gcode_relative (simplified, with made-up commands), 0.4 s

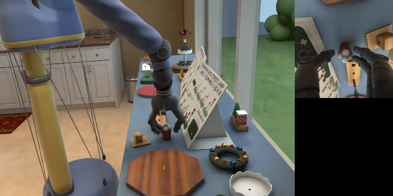R 272 -835 55, 13 17 -98, -76 65 1, 52, tips 0 -38 177, 15 37 178, -15 37 178. Base. Camera -253 -1685 570, 43 83 -35, 87 -48 -8

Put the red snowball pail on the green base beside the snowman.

G91 G1 X0.2 Y0.9 Z-4.5 A0.0 B0.0 C0.0 S38.1
M100 (thumb) 0.0 5.8 0.0
M100 (index) 0.0 -5.6 0.0
M100 (middle) 0.0 -5.6 0.0
